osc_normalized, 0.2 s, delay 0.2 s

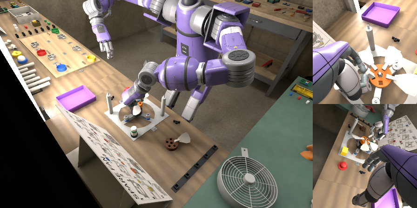R 362 -259 194, 0 0 -100, 28 96 0, 70, tips 15 4 125, 24 89 125, 6 89 125, -10 40 66. L 446 67 111, -37 -8 -92, -80 54 28, 0, tips 18 -36 106, 20 -55 108, 7 -43 66, -10 -41 59. Base. Camera 841 566 727, -52 -49 -70, -72 70 4

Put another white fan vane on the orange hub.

[0.000, 0.000, 0.000, 0.000, 0.000, 0.000, -0.46, 0.000, 0.000, 0.000, 0.000, 0.000, 0.000, 0.000, 0.000, 0.000, 0.000, 0.000, 0.000, 0.000, 0.000, -0.003, -0.001, 0.002, -0.004, 1.00, 0.000, 0.000, 0.000, 0.000, 0.000, 0.000, 0.000, 0.000, 0.000, 0.000, 0.000, 0.000, 0.000, 0.000, 0.000]
